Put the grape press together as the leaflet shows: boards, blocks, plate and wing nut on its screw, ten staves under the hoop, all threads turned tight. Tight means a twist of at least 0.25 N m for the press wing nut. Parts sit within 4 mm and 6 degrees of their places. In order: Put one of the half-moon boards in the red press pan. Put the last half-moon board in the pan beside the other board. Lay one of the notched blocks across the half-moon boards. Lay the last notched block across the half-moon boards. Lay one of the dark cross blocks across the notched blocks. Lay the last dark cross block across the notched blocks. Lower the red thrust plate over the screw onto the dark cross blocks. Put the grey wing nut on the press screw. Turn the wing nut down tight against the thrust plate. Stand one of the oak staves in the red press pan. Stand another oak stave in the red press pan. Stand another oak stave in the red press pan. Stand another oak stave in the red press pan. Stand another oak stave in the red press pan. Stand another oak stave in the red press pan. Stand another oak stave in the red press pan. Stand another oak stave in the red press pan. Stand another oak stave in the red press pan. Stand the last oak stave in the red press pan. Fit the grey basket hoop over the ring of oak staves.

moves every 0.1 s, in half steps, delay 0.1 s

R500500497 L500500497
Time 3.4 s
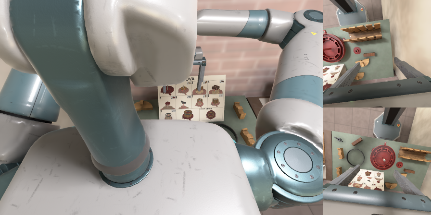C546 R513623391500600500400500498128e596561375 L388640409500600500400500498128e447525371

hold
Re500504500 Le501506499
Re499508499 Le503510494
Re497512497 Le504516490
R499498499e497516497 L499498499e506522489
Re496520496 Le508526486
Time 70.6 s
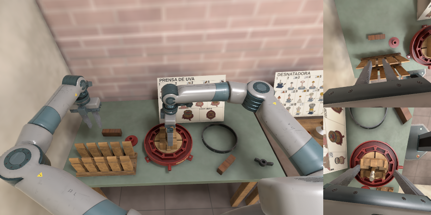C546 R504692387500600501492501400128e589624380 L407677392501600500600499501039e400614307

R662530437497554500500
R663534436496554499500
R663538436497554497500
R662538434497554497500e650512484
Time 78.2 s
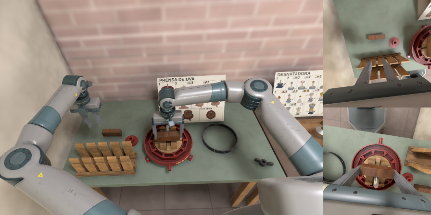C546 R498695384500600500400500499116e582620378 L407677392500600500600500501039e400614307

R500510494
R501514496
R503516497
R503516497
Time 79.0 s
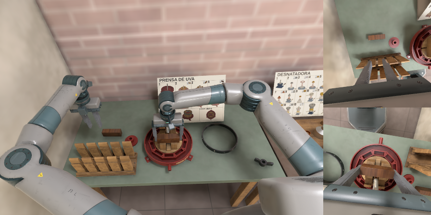C546 R497699384500600500400500498116e582623378 L407677392500600500600500501039e400614307

hold
R503500497
hold
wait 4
R501500499500500500513 L503494503500500500540
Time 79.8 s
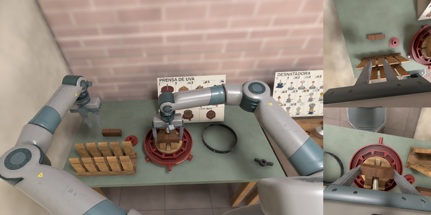C546 R497700384500600500400500498116e582623378 L406677392500600500600500501039e400614307

L504494513500500500540
R501498499 L506514531500500500540
R501496499 L509544551500502500540
R503484500 L514582569500504500540
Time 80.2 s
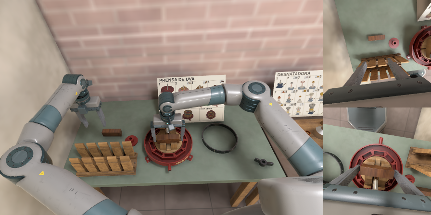C546 R497700384500600500400500498128e582623378 L407678394501600500600499501093e402615311

R503468500 L515610582501506501519
R507444498 L515628587501506501500
R518426496500498500500 L514634586501506501500
R555424489500488500500 L512632579
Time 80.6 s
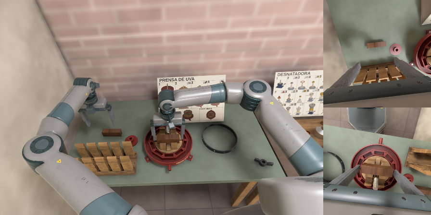C546 R497695384500600500400500498128e582621378 L408692406501600500600499499127e407621321

R596438482500472500500e596460513 L511622566503504503500
R635468476500446500500e633476518 L511598547
R657498471500422500500 L507570527
R662522471499404499500 L503540511
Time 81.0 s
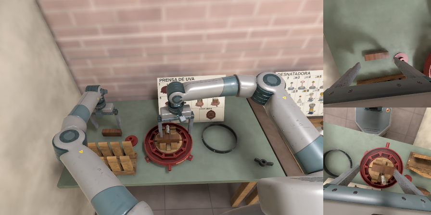C546 R509685382500600500401500485128e594614380 L410712417501600499600499496127e416632334

R659534471499392499500 L501520504
R657540471499386499500
R657542471499384499500e650542490
R657544471499384499500e648540480
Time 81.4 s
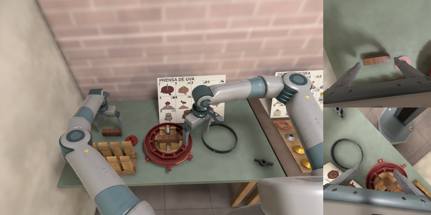C546 R534689378499600501424500435128e620619382 L410717419500600500600500496127e418635335

R655544473499384499500e650536470
R654544471499384499500
R654544471499384499500
R652544470500384497500
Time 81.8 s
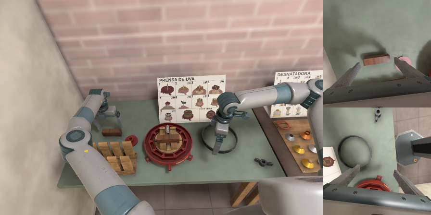C546 R559695374499600500479500402128e644625378 L410717419500600500600500496127e418635335

R654544471500384497500
R652542473500384497500
R654544471499384499500
R655546470499388499500e640526391
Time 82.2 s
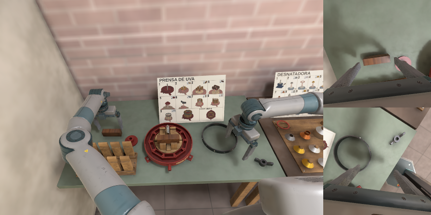C546 R587703370500600500550500413128e674633363 L410717419500600500600500496127e418635335

R658550470500396500500e637524377 Le504498504
R651554471501416499500
R637558474501438499500
R603558480501462499500
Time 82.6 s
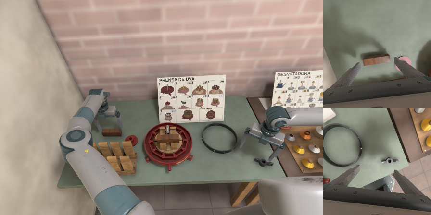C546 R612711366500600500588500452128e696637343 L410717419500600500600500496127e418634335

R565550488
R532534493
hold
hold
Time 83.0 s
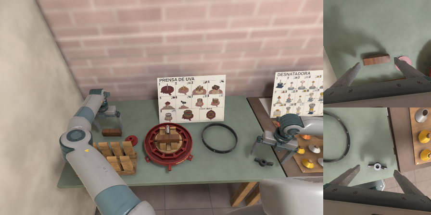C546 R622718364500600500593500463128e701640336 L410717419500600500600500496127e418634335

hold
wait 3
R497502500 L497500497
hold
hold
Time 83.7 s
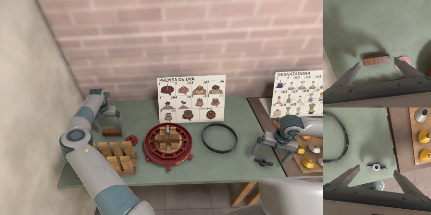C546 R623719364500600500593500463128e701640335 L410717419500600500600500496127e418634335

hold
hold
L501514499
L500528497
L500546497
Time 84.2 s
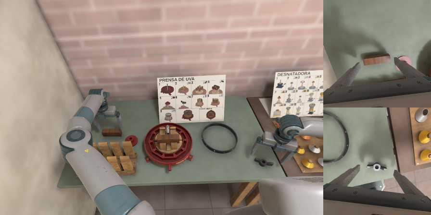C546 R622719364500600500593500463128e701640336 L410717419500600500600500496127e418635335

L499556499499500499500
L499556499
L499546499
L500530497
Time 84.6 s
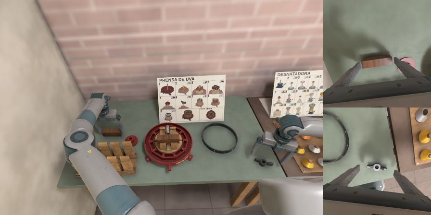C546 R622719364500600500593500463128e701640336 L410725419500600500600500496127e419639337

hold
L500506497
hold
hold
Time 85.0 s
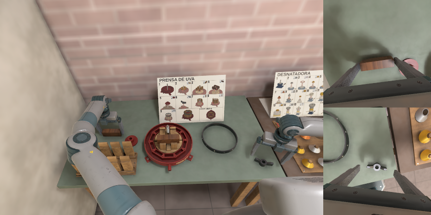C546 R622719364500600500593500463128e701640336 L410729419500600500600500496127e420641337

hold
L501500499500500500460
L501500499500500500460
L501500499500500500460
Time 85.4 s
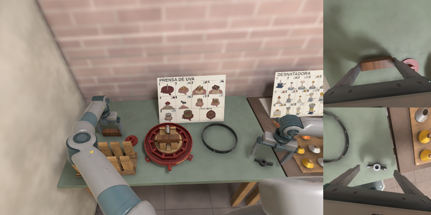C546 R622719364500600500593500463128e701640336 L410729419500600500600500496115e420641337

L500500497500500500490
L501492499500500500490
L503476497500500500490
L517450494
L539422488
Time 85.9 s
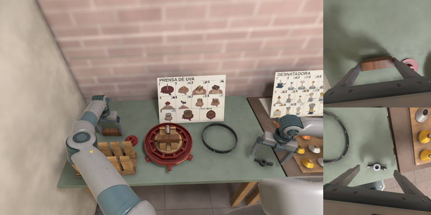C546 R622719364500600500593500463128e701640336 L410726419500600499600500496115e419640336

L569398484
L594382478500500500500e483420478
L614374472e488418480
L625372469500498500500e497418486
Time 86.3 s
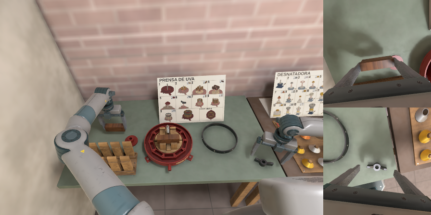C546 R622719364500600500593500463128e701640336 L421711417500600500600500496115e416631333

L628374466e506422491
L631376466499498499500e516424498
L631376466499498499500
L634376466
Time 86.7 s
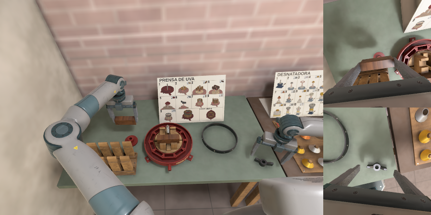C546 R622719364500600500593500463128e701640336 L444689411500600501600501497115e416615331

L634376466499498499500
L635376467499498499500
L634376466499496499500
L635378467
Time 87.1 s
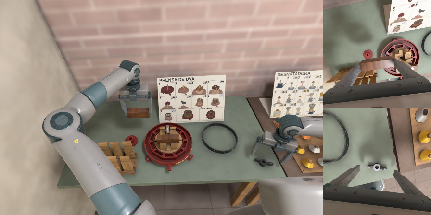C546 R622719364500600500593500463128e701640336 L463671407500600500600500499115e421607332

L635394467e568426522
L637420466500498500500e571434525
L627474467e560462528
L606542472
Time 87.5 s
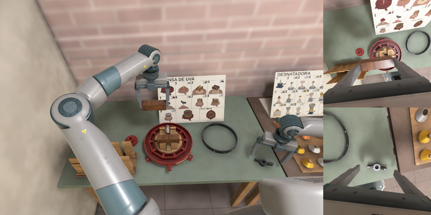C546 R622719364500600500593500463128e701640336 L487655402499600500600501500115e433593336

L573606479
L544650487
L521662493
L511658494e495572526
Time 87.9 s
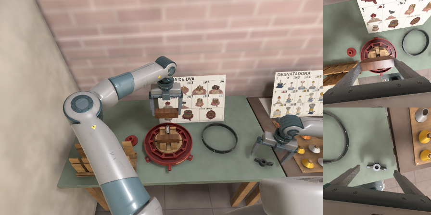C546 R622719364500600500593500463128e701640336 L497671400499600500600501501115e436598341

L504632496
L501602496
L499566496500500500500
hold
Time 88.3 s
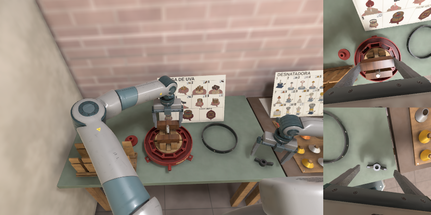C546 R622719364500600500593500463128e701640336 L498693399500600500600500500115e435610345

hold
hold
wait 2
L497500500500498500500
hold
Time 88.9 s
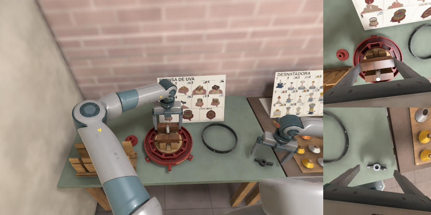C546 R622719364500600500593500463128e701640336 L497695399500600500600500501115e435611345

L497504500
L499510499
L499514499
L499516499
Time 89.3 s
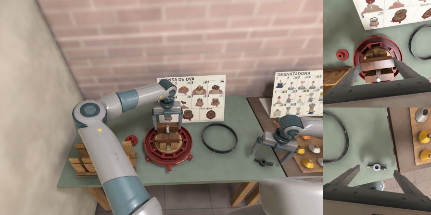C546 R622719364500600500593500463128e701640336 L497695400500600500600500501115e434611345

L500516497
L500516497
L499500499
hold
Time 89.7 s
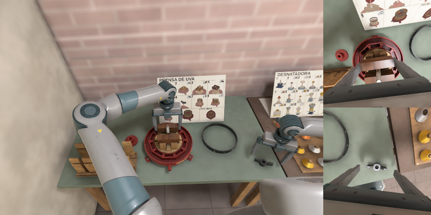C546 R622719364500600500593500463128e701640336 L497697400500600500600500501115e434612345

hold
L500500497
hold
hold
